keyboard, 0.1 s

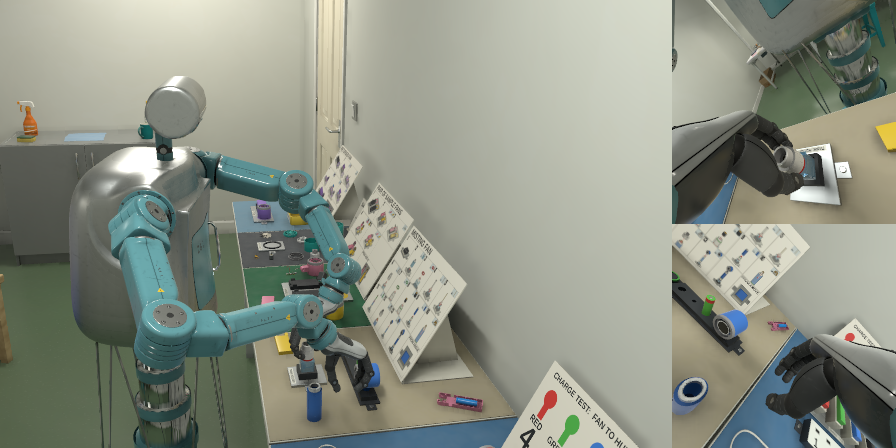R 39 788 1193, 0 100 0, 96 0 27, 28, tips 16 25 124, 24 68 125, 6 68 125. L -54 841 1426, 0 100 0, 74 0 68, 36, tips 15 -21 124, 24 -72 126, 6 -72 125. Base. Camera 920, 1 34 94, 100 -2 0

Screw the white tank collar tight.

L> d1 s1 q11 z5 middle 0 1 1
